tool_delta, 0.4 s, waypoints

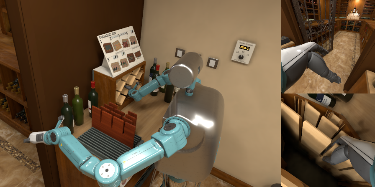R -62 886 1553, -80 -17 57, 33 67 66, 4, tips 15 37 124, 21 56 126, 4 56 125. L -420 798 799, -19 75 63, 97 3 25, 96, tips 16 9 124, 21 -100 126, 4 -103 126. Base. Camera 1053, 5 52 85, 100 -10 0

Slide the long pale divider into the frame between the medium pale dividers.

R499501510500499500496t502519493i500486494m500496498 L500500500500500499501t500501501i500498499m500500500 B500500500
